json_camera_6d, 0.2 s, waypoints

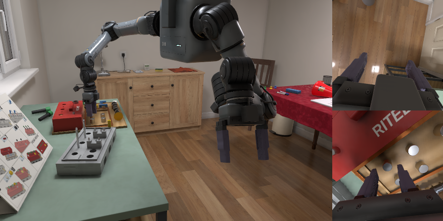R -414 14 1400, 0 95 30, 15 -30 94, 46. L 185 108 595, 4 99 -15, -95 0 -30, 94. Base. Camera 511, 1 -95 -31
{"right": {"position": [-0.414, 0.014, 1.400], "rotation": [-0.989, -0.048, 0.138, 0.147, -0.298, 0.943], "gripper": 0.046}, "left": {"position": [0.185, 0.108, 0.595], "rotation": [0.299, -0.154, -0.942, -0.953, -0.002, -0.302], "gripper": 0.094}, "base": [0.000, 0.000, 0.000]}

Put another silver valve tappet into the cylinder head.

{"right": {"position": [-0.414, 0.025, 1.403], "rotation": [-0.989, -0.049, 0.139, 0.147, -0.298, 0.943], "gripper": 0.046}, "left": {"position": [0.185, 0.108, 0.595], "rotation": [0.299, -0.154, -0.942, -0.953, -0.002, -0.302], "gripper": 0.094}, "base": [0.000, 0.000, 0.000]}
